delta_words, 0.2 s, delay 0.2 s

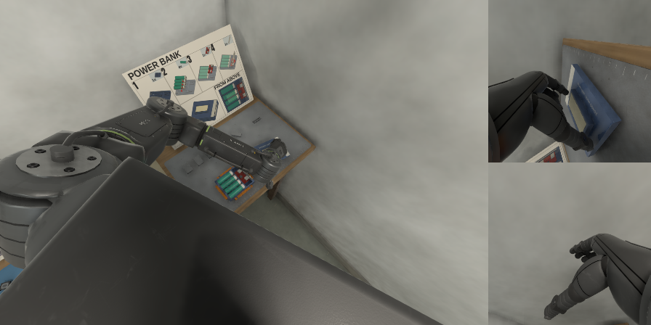R 248 28 305, -42 27 87, 91 13 40, 81, tips 13 -10 103, 18 89 104, 3 90 105, -11 90 102, -24 88 86. L 101 636 375, -30 75 59, -89 0 -45, 53, tips 13 5 104, 13 -84 105, 5 -36 62, -8 -34 55, -18 -33 50. Base. Head 28 63. Camera 666, 0 89 45, 100 0 0

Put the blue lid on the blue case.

R right 0r500500500 L down 4 tipaway 0 close 2t500497500i500504500m500500499r500500500l500500500 B500500500
